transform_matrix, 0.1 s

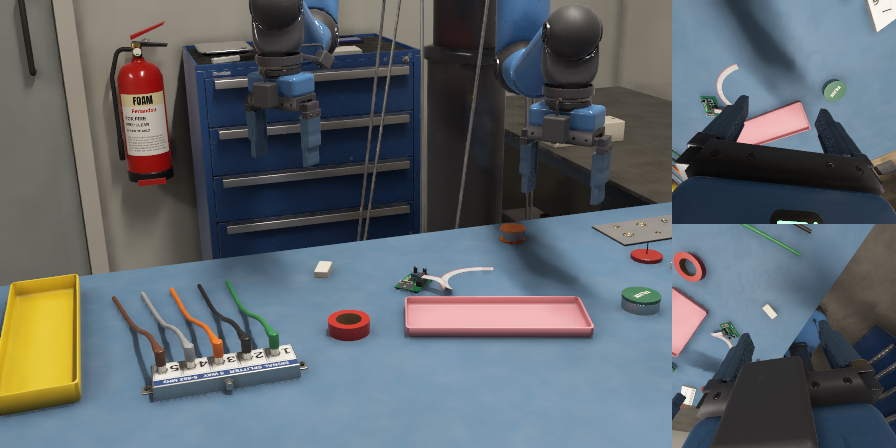R 513 34 201, 0 0 -100, 0 -100 0, 94. L 340 413 158, 0 0 -100, 0 100 0, 94. Camera 1435 853 525, -74 -58 -34, -61 79 -3
right matrix: 1.000 0.000 -0.001 0.513 0.000 -1.000 -0.001 0.034 -0.001 0.001 -1.000 0.201; gripper: 0.094
left matrix: -1.000 0.000 0.000 0.340 0.000 1.000 0.000 0.413 0.000 0.000 -1.000 0.158; gripper: 0.094

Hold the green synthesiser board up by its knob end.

right matrix: 0.994 0.105 0.022 0.511 0.105 -0.994 0.014 0.044 0.024 -0.012 -1.000 0.207; gripper: 0.054
left matrix: -0.995 0.096 0.004 0.342 0.096 0.994 0.056 0.406 0.001 0.056 -0.998 0.157; gripper: 0.054
